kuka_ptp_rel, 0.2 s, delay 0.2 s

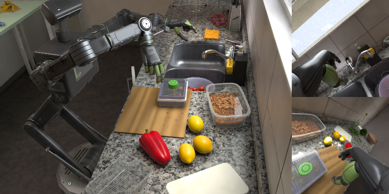R joints 122 8 -103 76 -92 105 -70, 532 -55 182, 0 0 -100, 64 -77 0, 65, tips 15 6 124, 24 86 126, 7 86 126, -10 40 66, -21 39 60. L joints 92 85 -83 116 30 -38 64, 559 398 179, 70 4 -71, -71 -3 -70, 36, tips 15 -11 124, 15 -82 125, 6 -43 74, -10 -40 66, -22 -39 59. Torso joints 338. Base. Camera 969 -1084 859, -36 74 -58, 92 38 -8

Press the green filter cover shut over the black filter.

R: PTP_REL {A1 3.57, A2 1.73, A3 -3.65, A4 2.68, A5 2.97, A6 -2.45, A7 -0.22}
L: PTP_REL {A1 -0.10, A2 0.01, A3 -0.05, A4 -0.06, A5 -0.16, A6 0.12, A7 0.13}
L: GRIP(36.3)
